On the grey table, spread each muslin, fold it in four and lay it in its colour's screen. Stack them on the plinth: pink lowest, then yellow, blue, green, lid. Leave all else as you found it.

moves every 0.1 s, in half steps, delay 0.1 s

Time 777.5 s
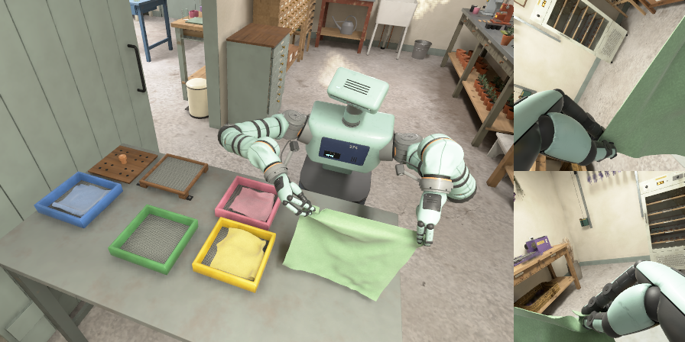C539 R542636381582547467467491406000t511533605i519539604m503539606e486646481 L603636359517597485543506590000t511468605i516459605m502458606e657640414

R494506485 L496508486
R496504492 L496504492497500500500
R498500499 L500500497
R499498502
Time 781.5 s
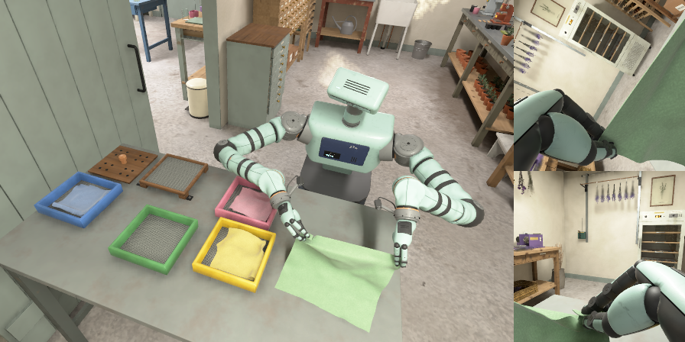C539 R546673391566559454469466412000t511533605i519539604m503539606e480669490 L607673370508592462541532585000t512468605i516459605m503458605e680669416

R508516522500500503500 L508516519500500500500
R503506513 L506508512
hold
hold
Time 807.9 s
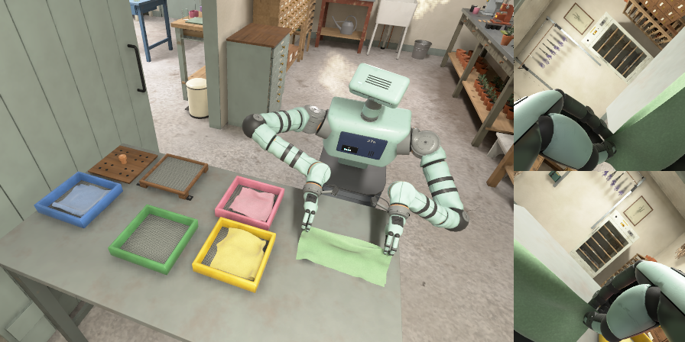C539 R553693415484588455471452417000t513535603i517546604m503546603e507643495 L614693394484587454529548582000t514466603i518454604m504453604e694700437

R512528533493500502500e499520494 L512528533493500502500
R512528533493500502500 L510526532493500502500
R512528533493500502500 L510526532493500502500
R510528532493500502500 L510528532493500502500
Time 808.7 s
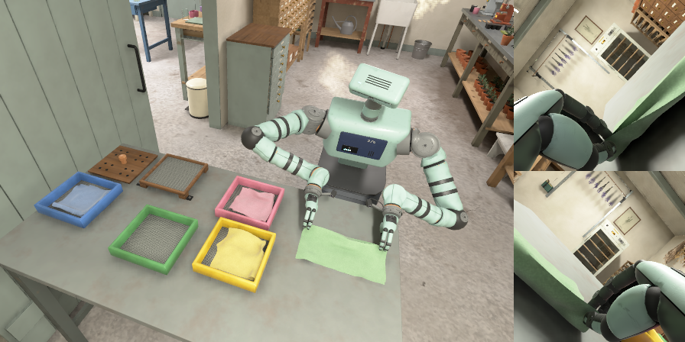C539 R558706429481582446473443423000t513535603i517546604m503546603e507656493 L618706407481582445528558577000t513466603i518454604m504453604e704709447

R504506508499500502500 L502506510
hold
R500496503
R500496503
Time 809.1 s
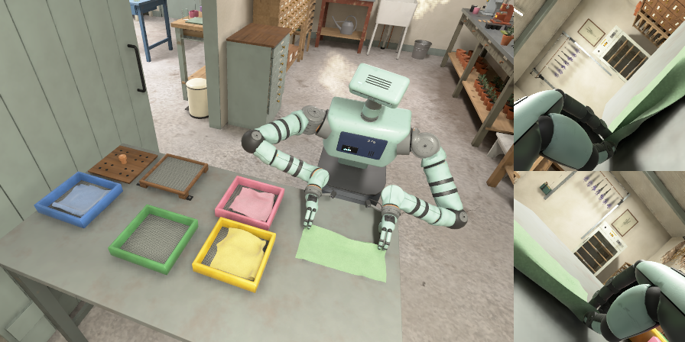C539 R559708431481581444473441424000t513535603i517546604m503546603e507659493 L619708409480581444527559576000t513466603i518454604m504453604e705710449

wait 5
Rt501506498i500495498m500499500 Lt500494498i500504498m500501500
Rt500498500i501502500m500504501 Lt500501500i500498500m500496501
Rt500489502i501509501m500509502 Lt499510502i500491501m500491501
Rt500487502i501511501m500511502 Lt499513502i500489501m500490501
Rt500488502 Li500490501
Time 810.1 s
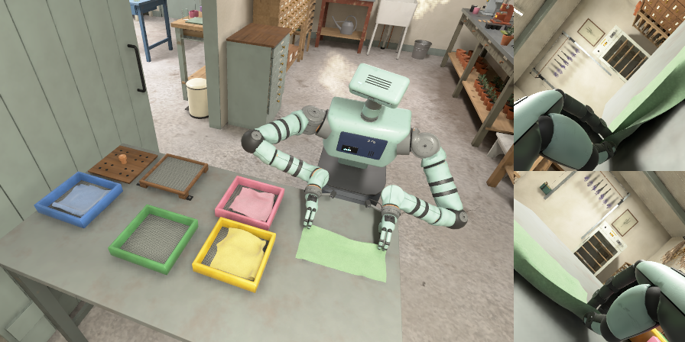C539 R559708431481581444473441424008t513530603i518551605m503552605e507659493 L619708409480581444527559576009t513470603i518450605m503448605e705710449

hold
Li500498500
hold
hold
hold
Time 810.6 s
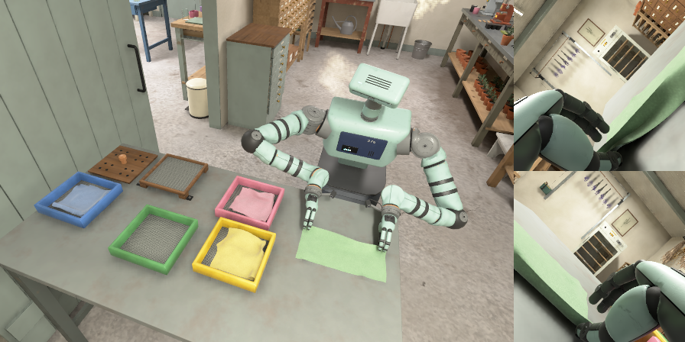C539 R559708431481581444473441424024t513521605i518558605m503558606e507658493 L619708409480581444527559576023t513478604i518442605m503442605e705710449

Lt500502500
hold
Rt499500499
hold
Lt500502501
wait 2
R502494507 L502492507t501503500
R504488514 L504488514503500500500
R508482519503500500500 L505482519t500501500
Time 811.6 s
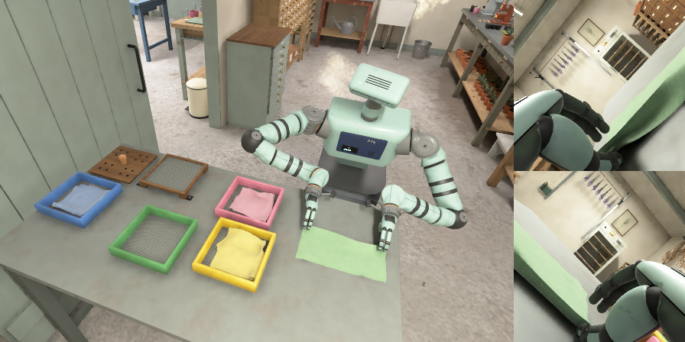C539 R559707431481581444473441424024t512521604i518558605m503558606e506658494 L619707410480581445527559576025t513480605i518442605m503442605e705711449

R506478521506500499500e502484501 L506478521506498499500t500499500
R506472515508500496500e500472503 L506472515510498498500
R504468508512500494500e498464506 L502466510514500496500
R503464505515500494500e498460509 L503464505515500494500e464502487
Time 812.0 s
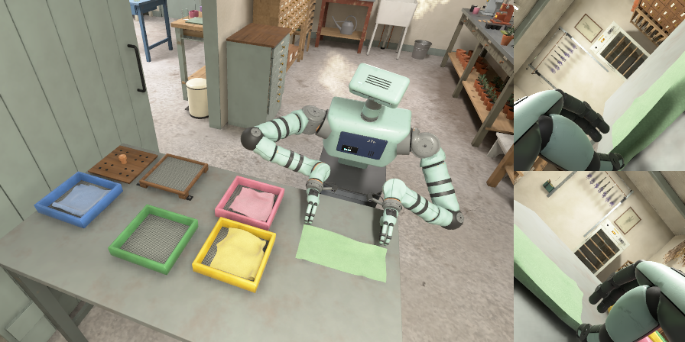C539 R560703435482584449472446421024t512521604i518558605m503558606e506653495 L620703414482584449527554580025t513480605i518442605m503442605e700713449

R502464504515500494500 L502466504513500493500
R501470506513500497500 L501470506511500496500
R502480504508500499500 L500478503507500498500
R502488501 L500488503
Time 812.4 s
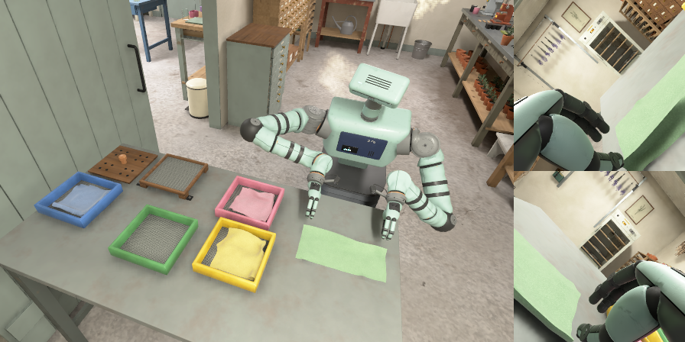C539 R560697436485589457471455416024t512521604i518558605m503558606e505646497 L621697415485589458530545584025t513480605i518442605m503442605e692714447

R502494501
hold
hold
R506496499504494501500t501493500i500506500m500506499 L495494496503506497500t499505500i500494500m500494500
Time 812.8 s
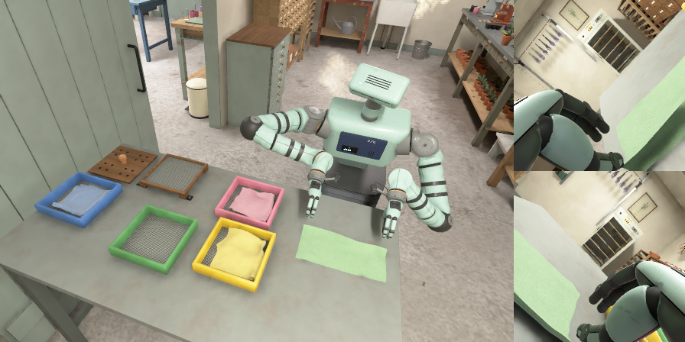C539 R560696436486590458470456415024t512521604i518558605m503558606e505646497 L621696415485590458530544585025t513480605i518442605m503442605e692714447

R508492496506486502500t501488500i500512500m500512499 L489492488503514493500t499511500i500489500m500489500
R512490492509478505500t501487501i500513500m500513500 L483490483505522491500t500513500i500487500m500487500
R516488490511474506500 L480488481506528489500t500510500
R517486488511470506500 L480486481504530488500
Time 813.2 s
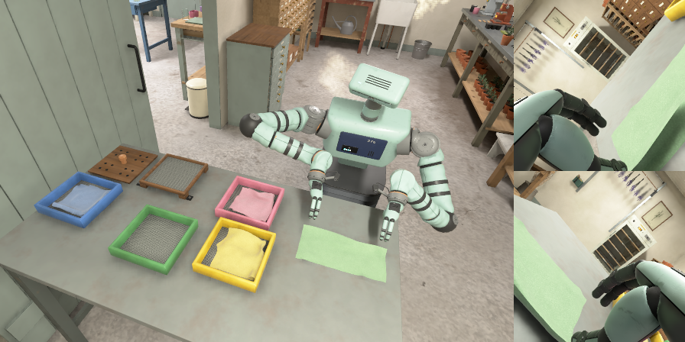C539 R563695434488592463485461409048t513509605i518570605m503570605e505643499 L617695411486592464545538580048t513491605i518430605m503430605e693708442

R517486488512470507500t500498500 L478486480504530488500
R516486490512470507500e500480510 L476486478504530488500
R516486490512470504500e500478510 L479486478506530489500
R519488490512470504500 L478486480506530489500
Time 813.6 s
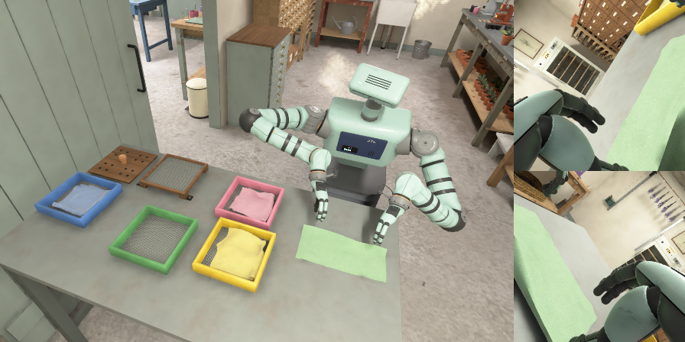C539 R566693431491595469508470405051t513507605i518571605m503571605e504639501 L612693406487595471566530569052t513493605i518429605m503429605e694700437

R517488488511470506500 L478486480504530488500
R517486488512470507500 L476484478504530488500
R516486490513470506500 L476486478506530489500
R516486490512470504500 L478486480504530488500
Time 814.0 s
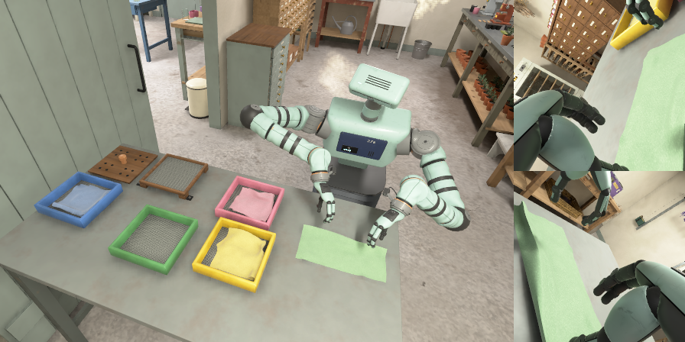C539 R570691429493597476529479407051t513507605i518571605m503572605e505636501 L607691402490597477581521555052t513493605i518429605m503429605e691695433

R519490490511472506500 L477488481504528488500
R520498488509470505500 L473498486506530492500
R521508486509468502500 L471508492507530495500
R523512488508468499500 L471512494507530495500
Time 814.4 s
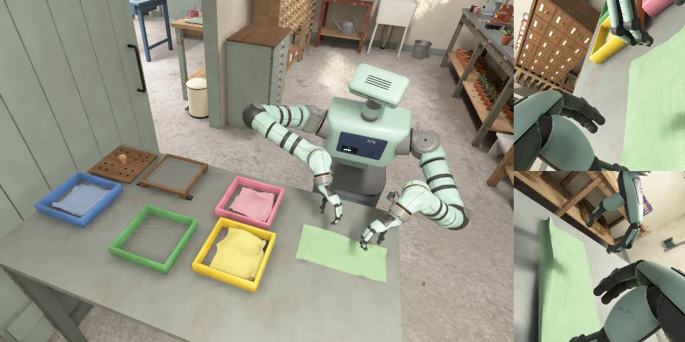C539 R574691426495598483553488416051t513507605i518571605m503572605e508634498 L600691398493598484594512533052t513493605i518429605m503429605e684690430

R523512488508470499500 L471512494505532494500
R526512487507468501500 L469512493504532495500
R526512487507468501500 L469510493505530497500
R523512488507470501500 L471512494507530495500
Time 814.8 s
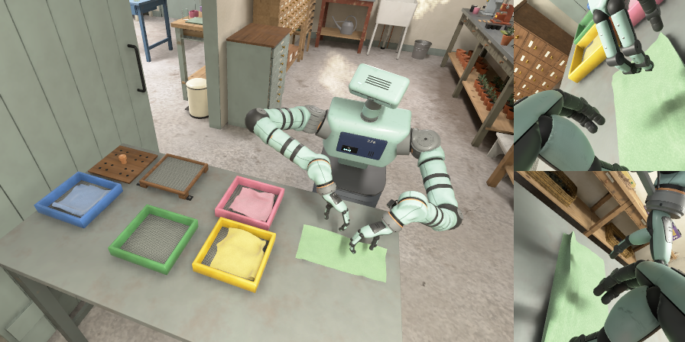C539 R579694423498599488569493428051t513507605i518571605m503572605e510636494 L594694396494599489599507513052t513493605i518429605m503429605e678688429

R523514488507468501500 L471512494507532495500
R524512486507468501500 L469512493505532494500
R524512486510468500500 L469512493505530494500
R523512488510468500500 L469512493507530495500
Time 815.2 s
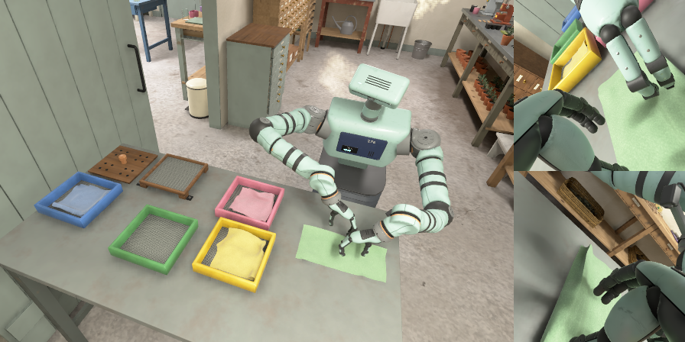C539 R584697419500600494584497446051t513507605i518571605m503572605e514642487 L588698395497600496599502488052t513493605i518429605m503429605e668684428

R524512489507470501500 L471510494505528497500
R519510492504476501500 L477508497503522497500
R514506496503484500500e521514481 L484504500503516497500
R508500499 L493498502501508498500
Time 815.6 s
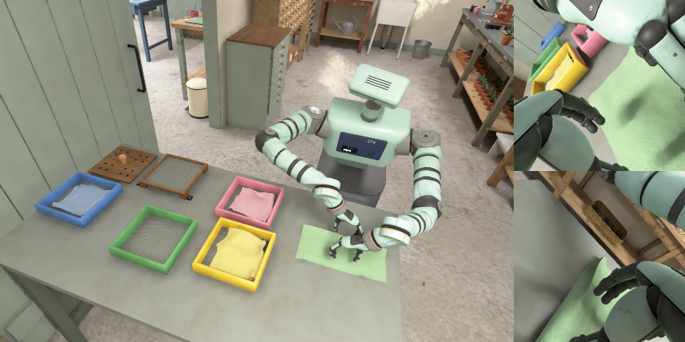C539 R588700417500600500594500465051t513507605i518571605m503572605e520648480 L582701393500600500595500469052t513493605i518429605m503429605e657678429

R504496501500498500500 L500496503
hold
hold
hold
hold
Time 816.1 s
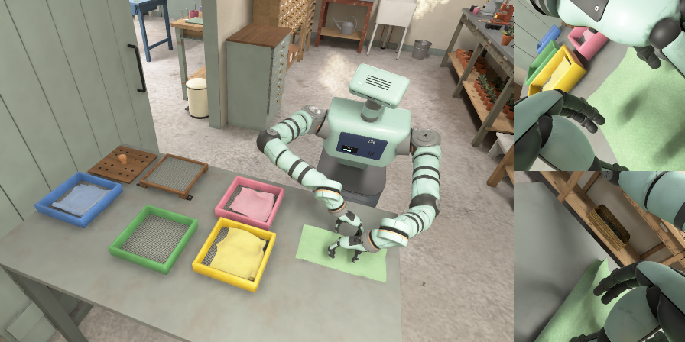C539 R589701417500600500594500467051t513507605i518571605m503572605e521648479 L581701393500600501595500467052t513493605i518429605m503429605e654677429

hold
L503496505
hold
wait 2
R500504503 L502504504
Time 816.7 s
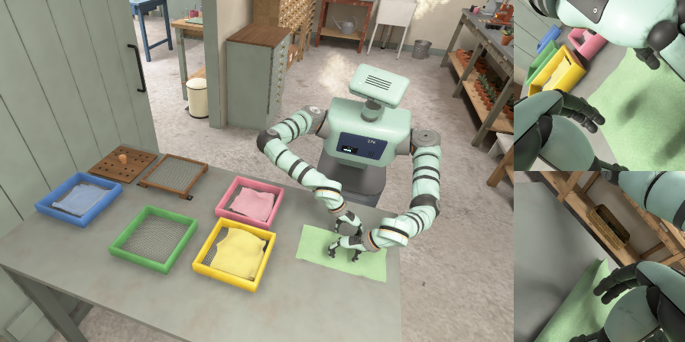C539 R589700417500600500594500467051t513507605i518571605m503572605e521648479 L581701393500600501595500467052t513493605i518429605m503429605e655677429

R500512503 L502512504
R500520503 L500518503499502502500
R500524503 L500522503
R500520503 L500518503
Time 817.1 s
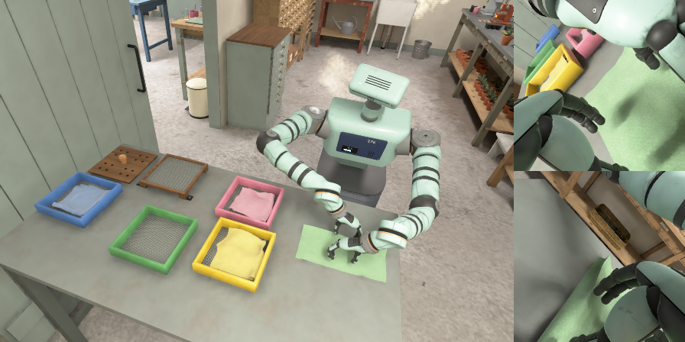C539 R589704417500600500594500467051t513507605i518571605m503572605e521650479 L581704394500600500594500467052t513493605i518429605m503429605e655679430

R500512503 L502512504498500499500
L502504504
hold
hold
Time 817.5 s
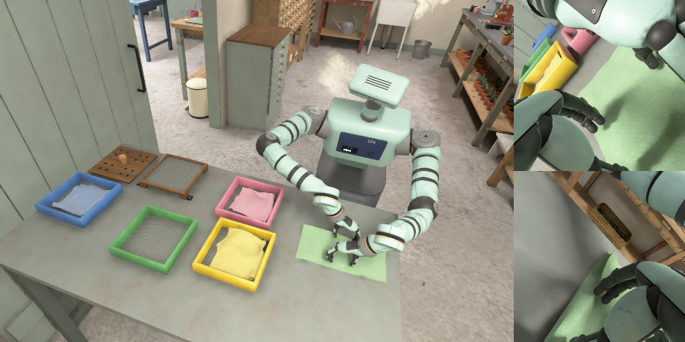C539 R589707417500600500594500467051t513507605i518571605m503572605e521652479 L581707394500600500594500467052t513493605i518429605m503429605e655681430

hold
R502500501 L503500503
R502504501499500502500 L502502504
R500506503 L502504504
R500506503 L503506503
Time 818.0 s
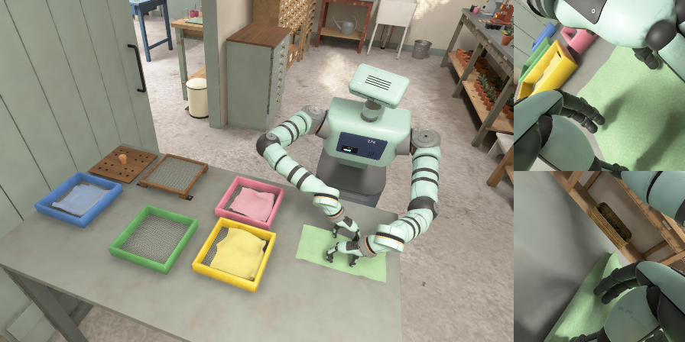C539 R589708417500600500594500467051t513507605i518571605m503572605e521653479 L581708394500600500594500467052t513493605i518429605m503429605e655681430

R500508503 L502508501
R502508501 L500508503502498501500
R502506501 L502504504
R503502503 L502502504
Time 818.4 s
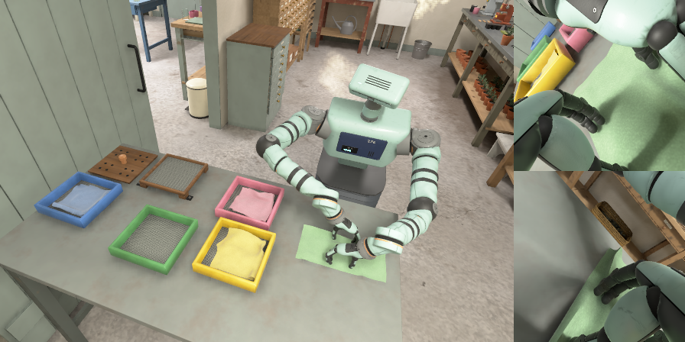C539 R589710417500600500594500467051t513507605i518571605m503572605e521654478 L581710394500600500594500467052t513493605i518429605m503429605e655682431

R502500504
Ri499500500 Lm500499500
hold
Rm501500500
hold
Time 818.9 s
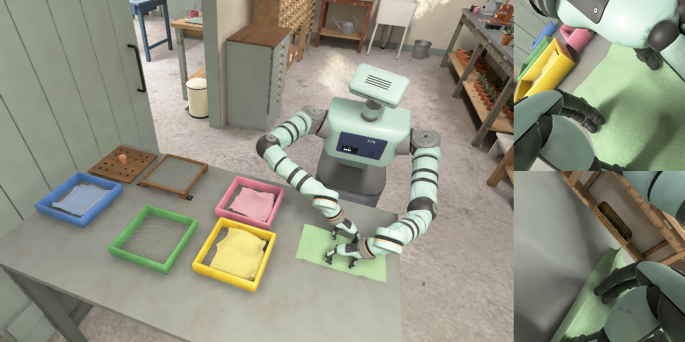C539 R589710417500600500594500467051t513507605i517572605m503571605e521654478 L581710394500600500595500467052t512493605i518429605m503429605e655682431

hold
R502502501t500505500i500494500m500495500 L502502501t501495500i500506500m500505500
R502504501t500511500i500488500m500489500 L502504501t500489500i500511500m500511500
Rt500512500i500488500m500488500 Li500512500m500512500
R499504502t500511500i500488500m500488500 Lt500489500i500512500m500512500
Rt500511500m500495500 Lt500489500i500505500
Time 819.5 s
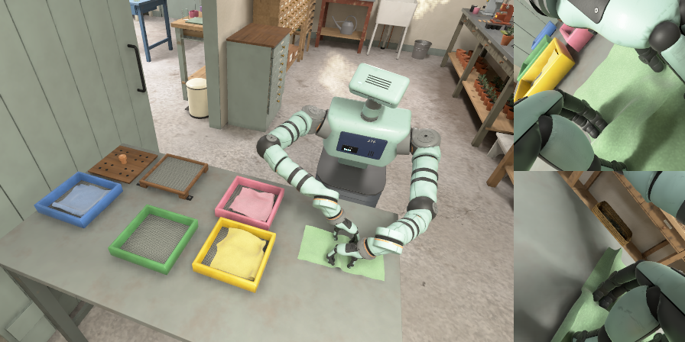C539 R589710417500600499594500466035t513514605i517562605m503561605e521654478 L581710394500600500595500467036t512488605i518439605m503439605e655682431

Rt500510500m500495500 L502506501t500489500i500505500
Rt500505500i501496500m500496500 Lt500497500i500501500m500499500
Rt500506499 Lt501494499i500506499m500503500
R502506501500498500500t501507498i500496499 Lt501488497i500510498m500506499
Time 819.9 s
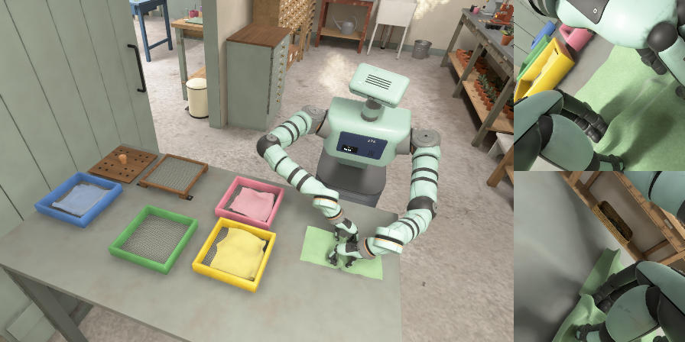C539 R589710417499600500594500466022t512520605i518555605m503555605e521654478 L581710394500600500595500467026t512482605i518444605m503443605e655682431

Rt501512497i500493498m500497499 Lt502485496i499511497m500507499
Rt502515496i499491497m500496498 Li499509498
Rm500497499 Lt501490497m500503499
Lt500494499i500504499m500502500
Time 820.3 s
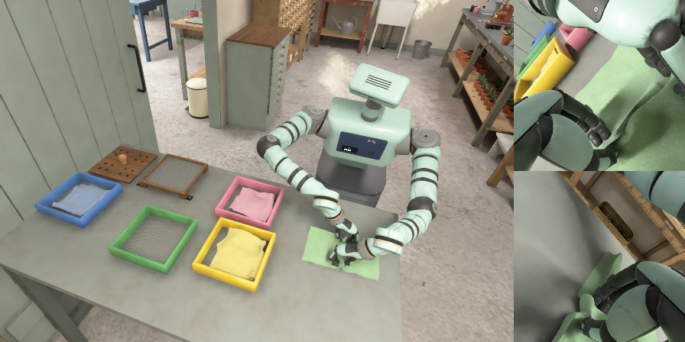C539 R589711417500600500594500467008t512530603i517550604m503551604e521655478 L581711394500600500595500467006t514471602i517454603m503451603e655683431

Li500504499m500502500
Ri500496500m500499500 Lt500496499
Rt501503499 Lt500497500i500503500
Rt501504499i500496499m500499500 Lt500494499i500506499m500502500
Rt501505499i500496499m500498500 Lt500493498m500503500
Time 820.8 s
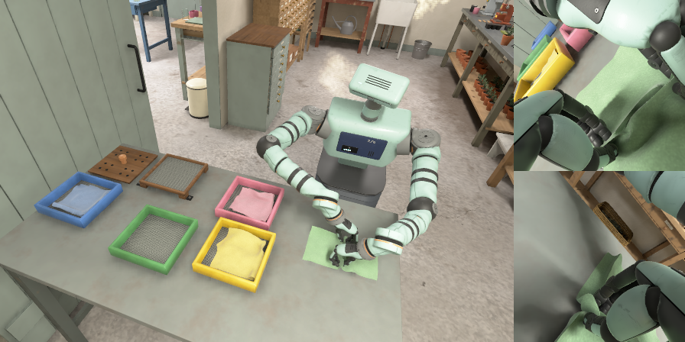C539 R589711417500600499594500467002t513533602i517547604m503550604e521655478 L581711394499600500595501467004t514470603i517455604m503453604e655683431

Ri500495499 Lt500492498i500507498m500503500
Rt501506498m500497500 Lm500503500
Lt500491497m500503499
Rt501507498i500495498 Li499507498m500503499
Rm500497499
Ri500494498
Lt500490497i500507497m501503499
hold
R500502500t501508497 Li500507497
R500494500 L503494500
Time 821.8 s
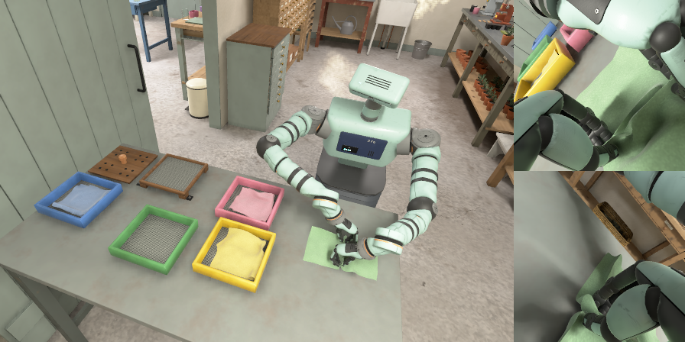C539 R589711417500600499594500467001t513533603i517546604m503549604e521655478 L581711394499600500595501467002t514470603i518456604m504456604e655683431

R500482503 L503484500498502499500
R500466503 L503468503
R502452504500502500500 L502454504t500490497
R502448501497502500500 L503450503497500500500
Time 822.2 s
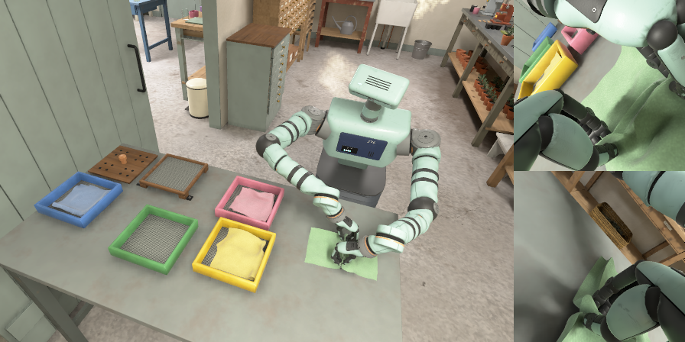C539 R589706417500600500594500467001t513533603i517546604m503549604e521653479 L581706393500600500594500467001t514469603i518456604m504456604e655681430

R498450499496500502500 L501450498493500502500i499508497
R498454496493500502500e504474501 L500450497490500502500m500503499
R499452494490500502500 L498452496490500502500
R500452497489500504500 L498452496491500505500
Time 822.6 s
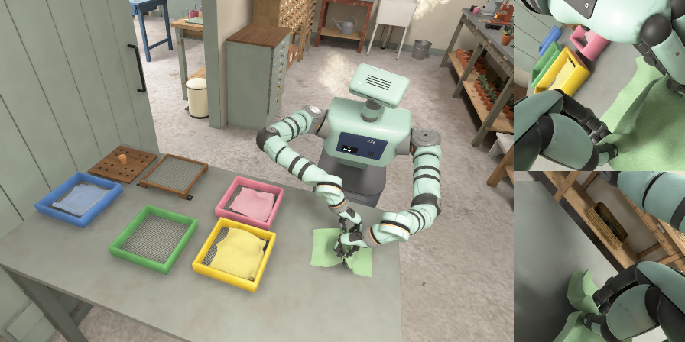C539 R588694415498600494594500467001t512533603i517546604m503549604e521645480 L580694392499600493594499467001t514469604i517456605m504456604e655674429

R498452499489500504500 L500452497491500505500m500504499
R498452493489500504500 L498452496489500504500t500489496
R496454492489500504500 L496454492489500504500
R494456488489500504500 L496456489489500504500i500509497
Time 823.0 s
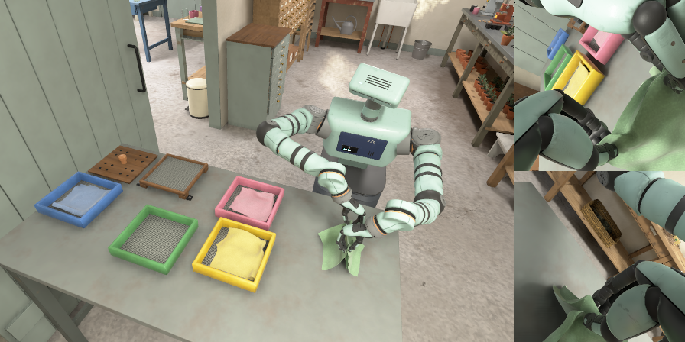C539 R588685414495599487594500467001t512533603i517546604m503549604e521641481 L580686391495599487594500467000t514469604i517456605m504457605e655671428

R494456485489500504500 L494456488487500503500
R493456484489500504500 L494456485486500504500
R493456484488500506500 L493456484486500504500
R493456484486500504500 L493456484488500506500t500488496m500504498
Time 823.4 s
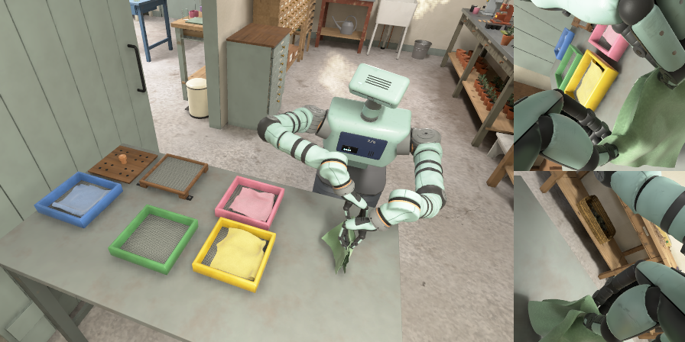C539 R586676410492597479594500467001t512534603i517546604m503549604e521637482 L578676387493597478594500467000t514470604i518457605m504457605e653665428

R493458484486500504500e508484499 L494456485488500506500
R493458484488500506500 L494458485486500504500
R494456485488500506500 L494458485486500504500
R494466488489500504500 L494464488489500504500
